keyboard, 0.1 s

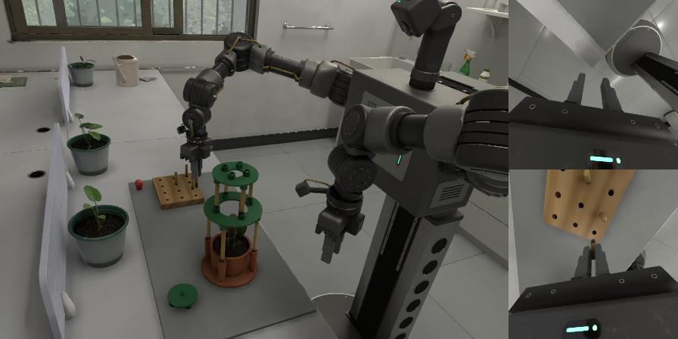R -144 646 1080, 0 100 0, 52 0 85, 9. L 208 526 595, 0 100 0, 60 0 80, 30. Base. Camera 773, 4 49 87, 100 -8 0

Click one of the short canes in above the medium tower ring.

R> d6 r23 s11 x9
